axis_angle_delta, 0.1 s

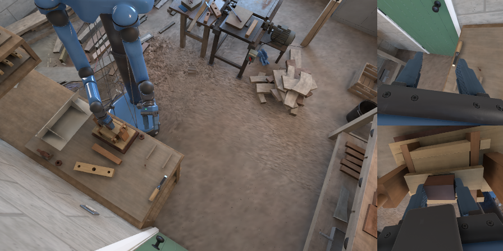R 488 115 1004, 8 11 -99, -25 -96 -13, 52. L 535 467 1288, 79 30 -54, -5 -84 -54, 60. Base. Camera 964 728 2443, -39 -5 -92, -23 97 5

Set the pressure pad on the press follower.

right position: 0.1 0.1 -0.2; rotation: 0.99 -0.15 -0.05 0.6; gripper: 4.2
left position: 0.0 -0.1 0.0
base: 0.0 0.0 0.0
